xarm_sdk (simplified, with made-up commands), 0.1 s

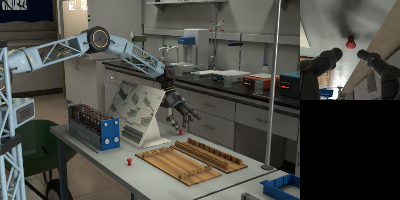R 673 -679 48, -26 -33 -91, 79 -62 0, 29, tips 0 -27 176, 30 125 157, 0 25 178, -30 121 160. Base. Camera -1214 -828 621, 96 16 -23, 16 -99 0
arm.set_servo_cartesian([673.3, -679.0, 48.1, -179.8, 24.7, 51.9])
arm.set_gripper_position(162)
arm.move_thumb(0.0, -27.3, 175.6)
arm.move_index(30.3, 124.7, 157.0)
arm.move_middle(0.0, 25.0, 177.8)
arm.move_ring(-30.3, 121.3, 160.0)
base.move(0.0, 0.0, 0.0)

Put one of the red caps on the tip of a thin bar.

arm.set_servo_cartesian([674.7, -678.8, 32.0, -180.0, 24.7, 51.9])
arm.set_gripper_position(161)
arm.move_thumb(0.0, -27.6, 175.7)
arm.move_index(30.3, 124.9, 156.8)
arm.move_middle(0.0, 25.1, 177.9)
arm.move_ring(-30.3, 125.8, 155.6)
